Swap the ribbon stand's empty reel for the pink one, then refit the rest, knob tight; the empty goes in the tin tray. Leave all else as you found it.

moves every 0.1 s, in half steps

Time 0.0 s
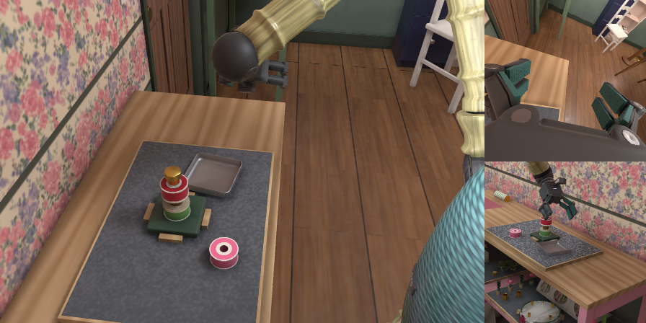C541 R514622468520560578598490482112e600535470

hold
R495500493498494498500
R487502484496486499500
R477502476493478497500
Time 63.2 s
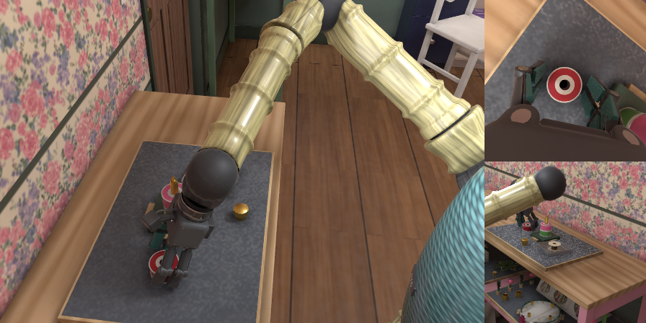C541 R470669371459591490477500597074e547584481

hold
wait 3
R500500500
hold
hold
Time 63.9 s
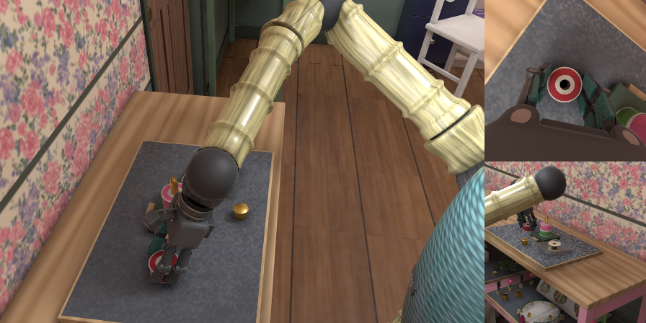C541 R470669371459591490477500597056e547584481

R500484500
R500466502
R499438508500504500500e521478504
R501418518500510500500e530470509
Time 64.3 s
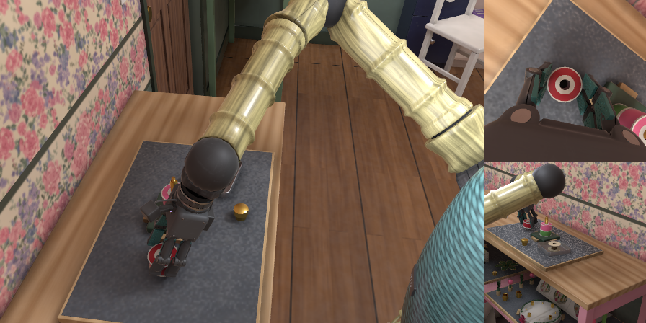C541 R470664372459591490477500597056e550581482

R502414534500510500500e538468518
R502418546500510500500e543472525
R501428561500512500500e546480532
R502438571502512500500e549486538
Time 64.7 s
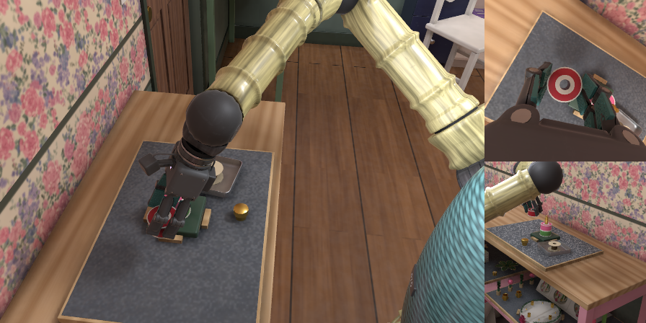C541 R471646380458590493485500599056e559575487

R503446577502510498500e550492542
R504456582500510500500e550498544
R503472585500512500500e549504546
R504490581502510500500e542508541
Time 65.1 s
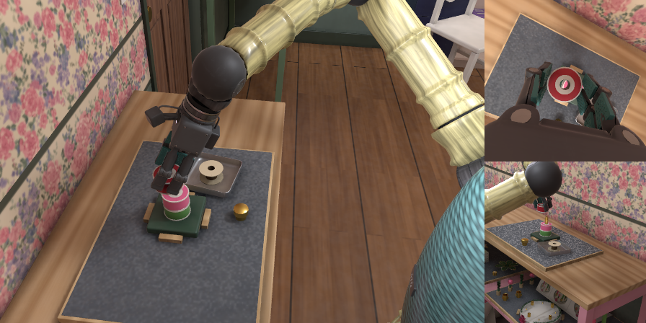C541 R472634400458591497494501600056e570575497

R501508551502506500500
R501516516
R500512498
hold
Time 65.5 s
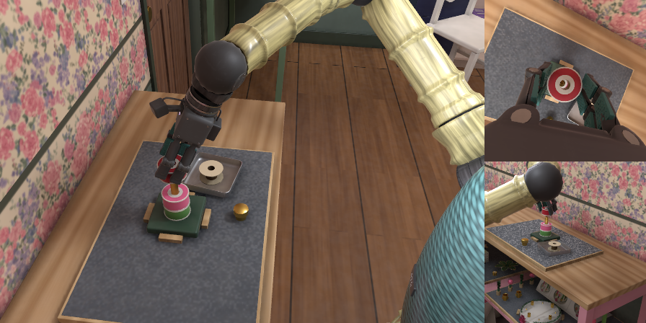C541 R472637406458591499497500600056e573576501

hold
R500500500
R500502498
R502512498
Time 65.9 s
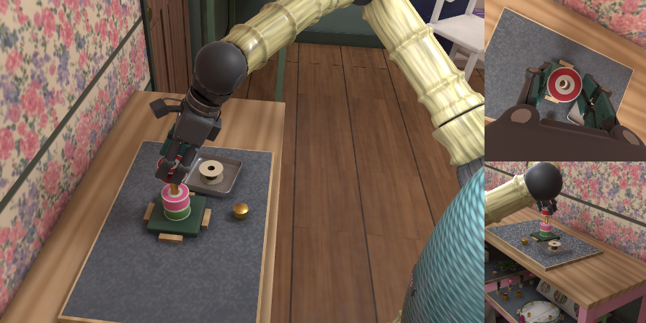C541 R472637407458591499497500600056e573576501

R502522498
R500526500
R500528500
R500532500e491516506
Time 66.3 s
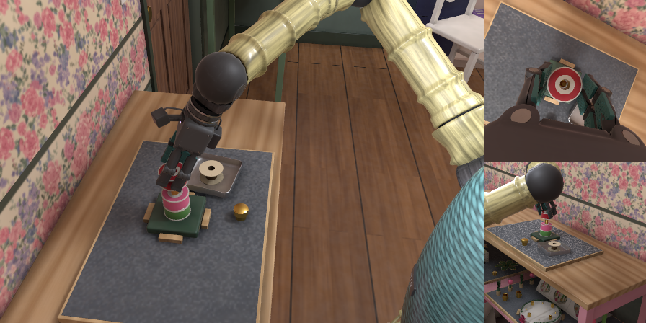C541 R472642406458591499497500600056e572578501

R500536500e491518506
R500534498e492514503
R502524498
R502512500
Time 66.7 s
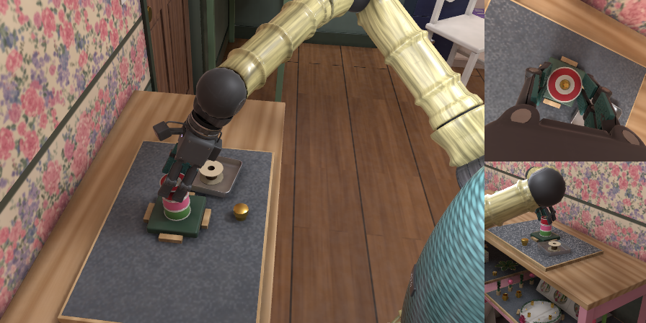C541 R472649406458591499497500600056e570581502

R500504500
hold
hold
R500500500
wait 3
R500500500500500500518
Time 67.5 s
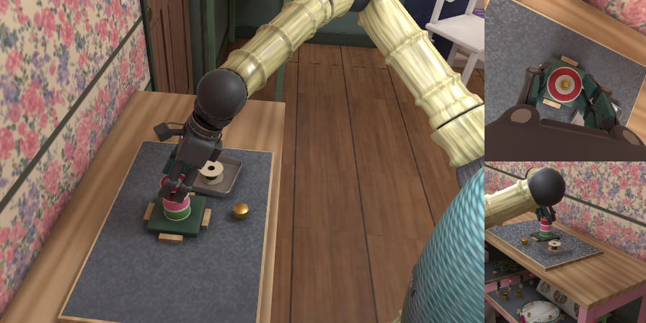C541 R472649406458591499497500600056e570581502

hold
hold
hold
hold
hold
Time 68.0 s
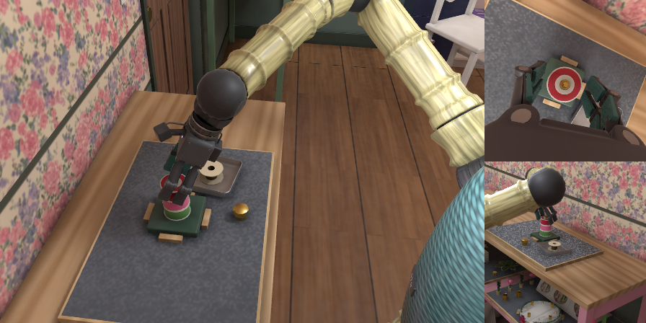C541 R472649406458591499497500600074e570581502

R500484498
R500466500
R500458500
R506464501500500498486
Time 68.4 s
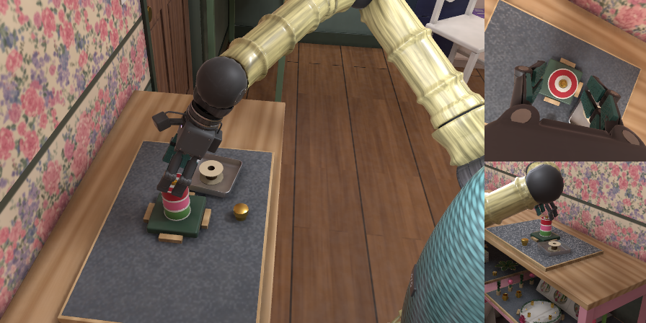C541 R472642407458591499497500600074e572578501

R537492502500500486500e509498506
R573520501501500473500e510506512
R588542503501500469500e509512515
R588554505500500467500e507516515
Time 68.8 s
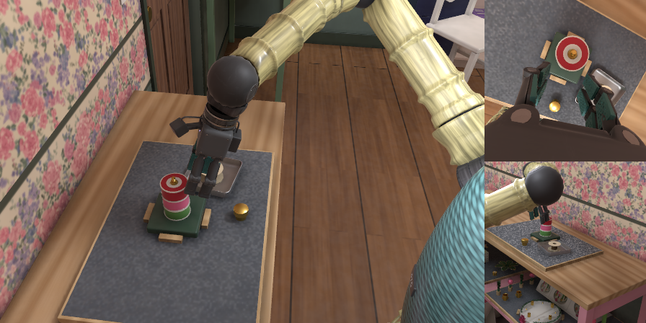C541 R487648407474597499497500600060e574579503

R588560505502500465500e500518514
R586560503502500467500e496520511
R571552502501500471500
R555540502500500478500
